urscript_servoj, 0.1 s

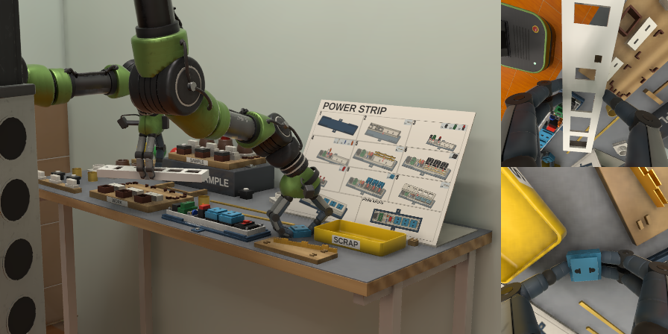R joints 11 5 71 -34 -47 -123, 509 -350 2, 0 0 -100, -64 77 0, 37, tips 0 -27 129, 12 27 130, -12 27 130. L joints -23 11 81 -24 -59 -141, 565 52 107, -1 0 -100, 99 16 -1, 51, tips 0 33 145, 12 -36 146, -12 -36 146. Torso joints 779. Base. Camera -957 -877 444, 90 40 -18, 40 -92 0
servoj([0.1920, 0.0793, 1.2331, -0.5898, -0.8264, -2.1509]) # right
rq_move(181) # right
set_thumb([0.000, -0.027, 0.129]) # right
set_index([0.012, 0.027, 0.130]) # right
set_middle([-0.012, 0.027, 0.130]) # right
servoj([-0.4088, 0.1903, 1.4101, -0.4157, -1.0308, -2.4571]) # left
rq_move(152) # left
set_thumb([0.000, 0.033, 0.145]) # left
set_index([0.012, -0.036, 0.146]) # left
set_middle([-0.012, -0.036, 0.146]) # left
set_torso([0.779])
set_base([0.000, 0.000, 0.0000])

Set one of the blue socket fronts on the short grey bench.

servoj([0.1904, 0.0797, 1.2321, -0.5916, -0.8251, -2.1485]) # right
rq_move(210) # right
set_thumb([0.000, -0.024, 0.128]) # right
set_index([0.012, 0.024, 0.129]) # right
set_middle([-0.012, 0.024, 0.129]) # right
rq_move(181) # left
set_thumb([0.000, -0.001, 0.131]) # left
set_index([0.012, -0.006, 0.138]) # left
set_middle([-0.012, -0.006, 0.138]) # left
set_base([0.000, 0.000, -0.0001])
